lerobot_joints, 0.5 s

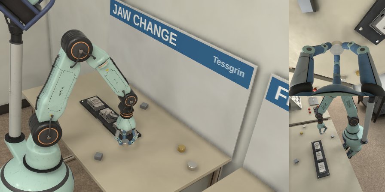R joints 11 9 130 2 33 -15, 334 -69 85, 0 0 -100, 100 4 0, 32, tips 0 -24 146, 20 12 147, -21 12 146. Torso joints 274. Base. Camera -412 -1093 1128, 54 66 -53, 80 -60 7
{"j1.pos": 11.1, "j2.pos": 9.3, "j3.pos": 129.9, "j4.pos": 2.4, "j5.pos": 32.9, "j6.pos": -15.4, "grip.pos": 22, "thumb_x.pos": 0.0, "thumb_y.pos": -24.3, "thumb_z.pos": 146.1, "index_x.pos": 20.3, "index_y.pos": 11.7, "index_z.pos": 146.6, "middle_x.pos": -20.7, "middle_y.pos": 11.9, "middle_z.pos": 146.4, "t1.pos": 273.6, "forward.pos": 0.0, "left.pos": 0.0, "turn_left.pos": 0.0}

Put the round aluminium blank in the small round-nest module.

{"j1.pos": -5.3, "j2.pos": 14.9, "j3.pos": 118.9, "j4.pos": -1.1, "j5.pos": 38.0, "j6.pos": -2.9, "grip.pos": 12, "thumb_x.pos": 0.0, "thumb_y.pos": -8.8, "thumb_z.pos": 139.1, "index_x.pos": 0.3, "index_y.pos": -0.2, "index_z.pos": 135.6, "middle_x.pos": -0.4, "middle_y.pos": 0.4, "middle_z.pos": 135.3, "t1.pos": 273.6, "forward.pos": 0.0, "left.pos": 0.0, "turn_left.pos": 0.0}
